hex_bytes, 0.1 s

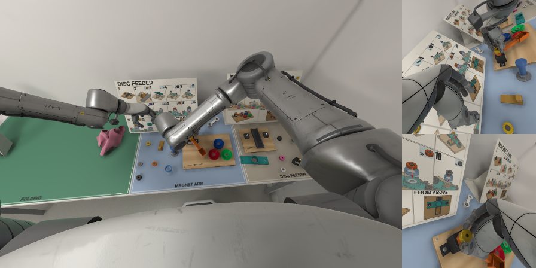R -56 610 386, -1 100 0, 77 0 64, 26, tips 15 28 134, 26 70 136, 6 71 135, -11 46 60. L -281 561 427, 1 100 0, -81 1 -58, 41, tips 14 -22 134, 25 -79 136, 7 -80 135, -11 -43 71. Base. Head -5 57. Camera 693, 0 84 54, 100 0 0

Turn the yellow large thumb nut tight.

800800800800800800B028008008008008008008008008008008008008008008008008008009A4800800800800800800800800800800800800800800800800800
